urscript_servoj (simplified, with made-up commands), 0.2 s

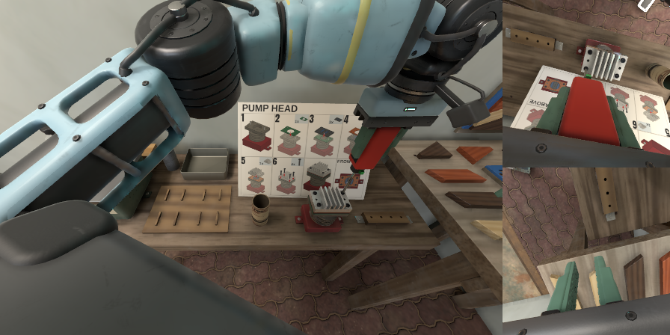R joints 120 50 -78 84 -90 104 -79, 565 -347 1008, 0 1 -100, 92 39 1, 22. L joints 136 -7 -95 57 -71 94 -92, 542 -77 1051, 1 -1 -100, -42 91 -1, 42. Torso joints 394. Base. Head 24 47. Camera 190 33 1297, 62 28 -73, 41 -91 0
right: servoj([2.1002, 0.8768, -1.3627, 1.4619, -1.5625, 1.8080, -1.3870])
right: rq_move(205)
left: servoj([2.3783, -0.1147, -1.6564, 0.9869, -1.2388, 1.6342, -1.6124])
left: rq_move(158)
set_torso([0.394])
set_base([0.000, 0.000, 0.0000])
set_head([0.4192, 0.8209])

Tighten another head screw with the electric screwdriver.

right: servoj([2.1012, 0.8760, -1.3624, 1.4606, -1.5624, 1.8088, -1.3873])
left: servoj([2.3797, -0.1200, -1.6597, 0.9787, -1.2374, 1.6415, -1.5986])
left: rq_move(181)
